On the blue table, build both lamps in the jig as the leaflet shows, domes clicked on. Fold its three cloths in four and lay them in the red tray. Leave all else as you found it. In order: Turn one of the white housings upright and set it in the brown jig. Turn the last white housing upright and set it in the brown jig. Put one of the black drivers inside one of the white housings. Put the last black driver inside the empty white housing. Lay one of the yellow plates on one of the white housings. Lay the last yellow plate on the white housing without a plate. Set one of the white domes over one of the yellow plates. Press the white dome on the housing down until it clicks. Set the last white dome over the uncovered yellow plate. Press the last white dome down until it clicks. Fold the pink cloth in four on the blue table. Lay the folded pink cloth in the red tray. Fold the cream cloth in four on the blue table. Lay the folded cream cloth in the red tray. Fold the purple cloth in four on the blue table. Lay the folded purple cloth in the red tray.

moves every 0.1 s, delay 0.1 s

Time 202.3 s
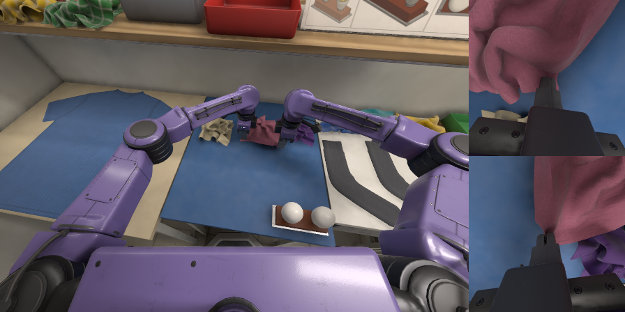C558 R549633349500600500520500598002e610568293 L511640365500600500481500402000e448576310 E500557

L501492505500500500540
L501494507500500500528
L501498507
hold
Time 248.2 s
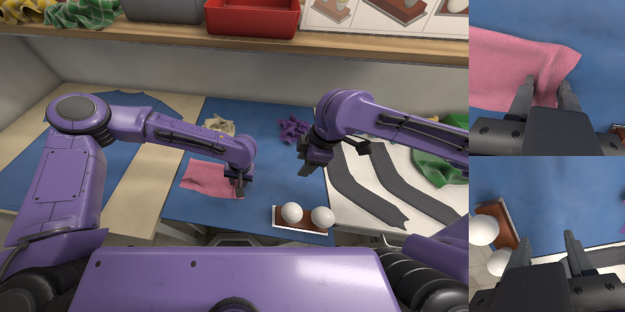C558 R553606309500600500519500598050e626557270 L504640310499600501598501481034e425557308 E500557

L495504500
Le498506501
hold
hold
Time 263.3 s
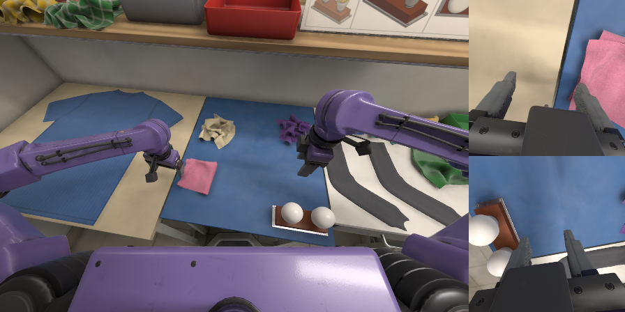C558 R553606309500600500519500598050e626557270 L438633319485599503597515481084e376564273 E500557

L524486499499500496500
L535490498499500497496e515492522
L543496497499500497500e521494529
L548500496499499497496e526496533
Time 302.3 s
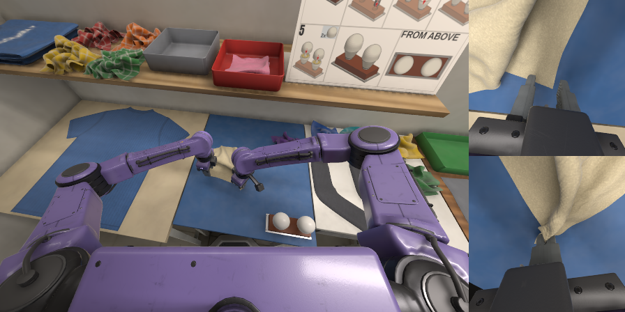C558 R509667319501600500563499578002e585578307 L470667336500600500481500402034e400599292 E500557

hold
L500505500
L500510500501500500500
L500513500
L500512500
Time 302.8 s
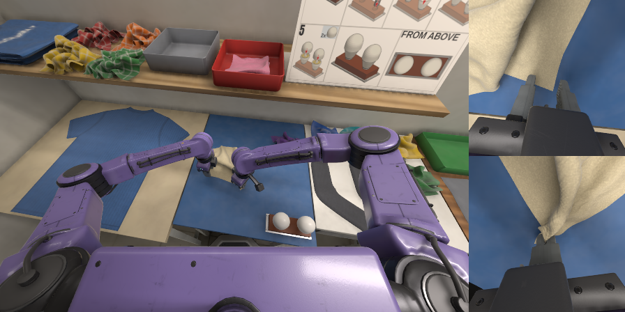C558 R509667319501600500563499578002e585578307 L470670336500600501481501402034e400600292 E500557

L500509500
L500507500
L500505500
L500504500500500500496
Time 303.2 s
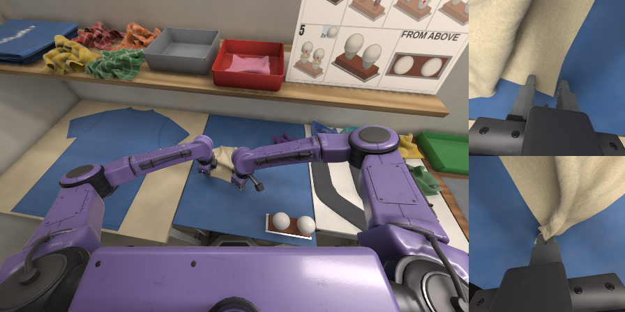C558 R509667319501600500563499578002e585578307 L470672336500600501481501402034e400600292 E500557

hold
L500504501500500500495
L500504502
L500504502499500500494
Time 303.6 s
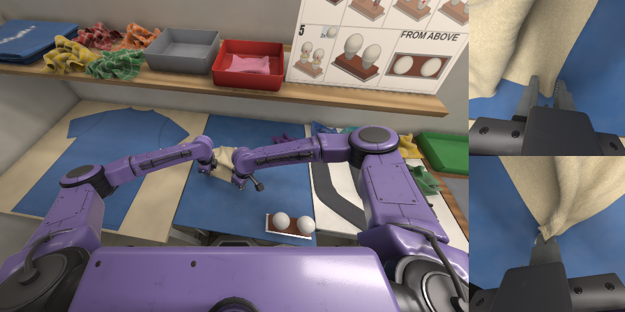C558 R509667319501600500563499578002e585578307 L470672337500600502481502402026e400601292 E500557

L500504503
L500504503
hold
L500504502
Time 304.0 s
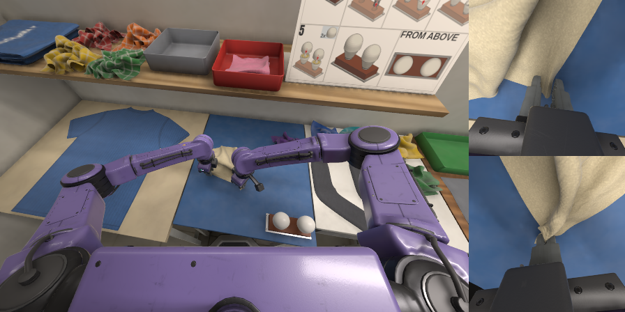C558 R509667319501600500563499578002e585578307 L470672338500600501481501402019e401600293 E500557

hold
L500504501500500500503
hold
hold
hold
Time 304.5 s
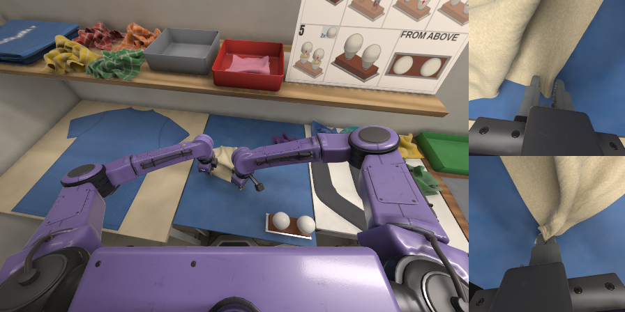C558 R509667319501600500563499578002e585578307 L470672338500600502481502402022e401600293 E500557

hold
L500504502500499500497
L500504503
L500504503499500500497
L500504504
L500504504499500500497
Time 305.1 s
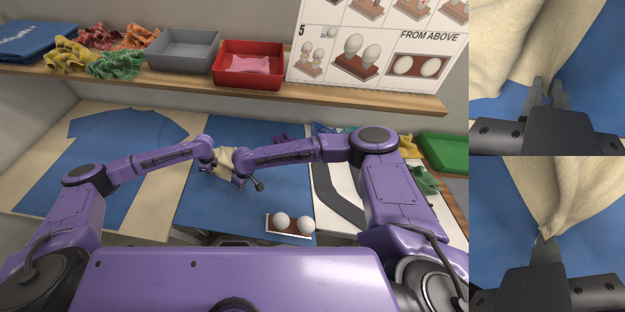C558 R509667319501600500563499578002e585578307 L470672338500600502481502402016e401600293 E500557

L500504504e503505499
L500504504500500500497
L500504504
L500504503500500500497
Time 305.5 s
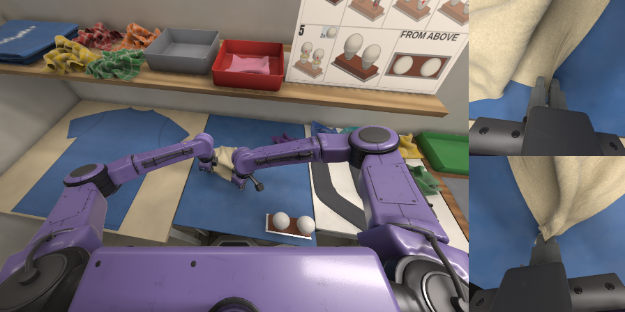C558 R509668319501600500563499578002e584579307 L471673339500600501481501402008e402601293 E500557

hold
L500504501500500500497
hold
hold
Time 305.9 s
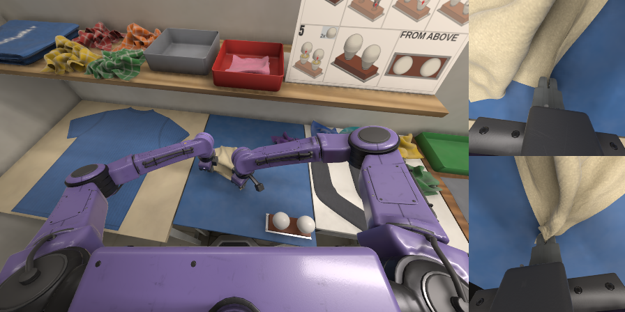C558 R509668319501600500563499578002e585579307 L471673340500600502481502402002e402601293 E500557

R501498501500498500500 L499498499499500500507
R501495501500496500500 L499492498
R501489501500493500500 L499481494
R501482498500490500500 L498472490499500501500
R501474495500488500500 L497465484e487485498
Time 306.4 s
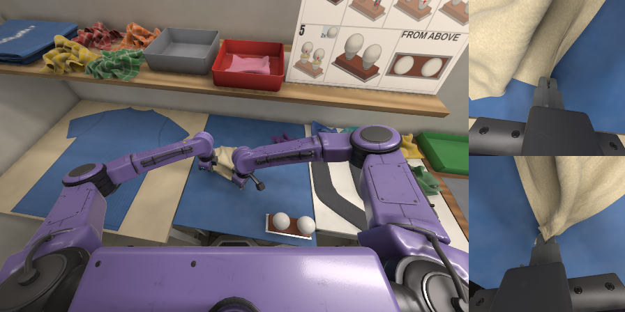C558 R509665318500600500559499581002e585576306 L470669338500600501481501402002e400598292 E500557

R501468493500486500500 L497461480e486484497
R501464492499485500500 L497459477499500500500e485483496
R500463491499485500500 L497458476e485481496
R500463488499486500500 L496460475
